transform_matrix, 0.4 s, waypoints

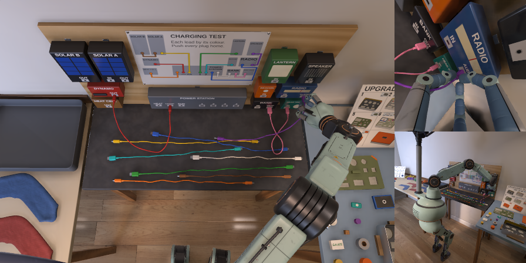R 681 -334 947, 78 20 -59, 49 -78 39, 11, tips 0 -17 145, 6 3 140, -15 8 145. Base. Camera 172 38 1877, 35 3 -94, 10 -100 1
matrix: 0.381 0.490 0.784 0.681 0.598 -0.777 0.195 -0.334 0.705 0.395 -0.590 0.947; gripper: 0.011; thumb: 0.000 -0.017 0.145; index: 0.006 0.003 0.140; middle: -0.015 0.008 0.145
base: 0.000 0.000 0.000

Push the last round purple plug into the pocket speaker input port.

matrix: 0.129 0.742 0.658 0.607 0.697 -0.540 0.472 -0.273 0.706 0.398 -0.586 1.006; gripper: 0.023; thumb: 0.000 -0.020 0.146; index: 0.017 0.009 0.146; middle: -0.017 0.010 0.146
